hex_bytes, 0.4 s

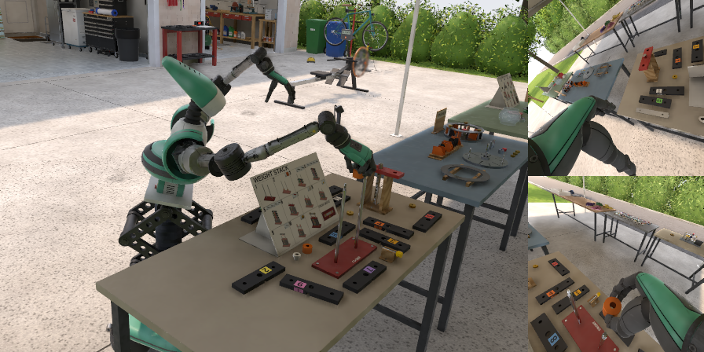R 335 544 1460, 12 90 41, 96 1 -30, 28, tips 16 25 124, 24 68 125, 7 68 125, -10 43 56, -22 42 51. L 97 490 2177, 0 100 0, -99 0 -10, 96, tips 15 12 123, 21 -106 124, 4 -106 125, -13 -107 122, -28 -104 102. Base. Camera 907, 2 37 93, 100 -5 0

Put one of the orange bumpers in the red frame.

7CC80F82D800800800DCB800800800800800800800800800800800800800800800800800800800800800000800800800800800800800800800800800800800800800800800800
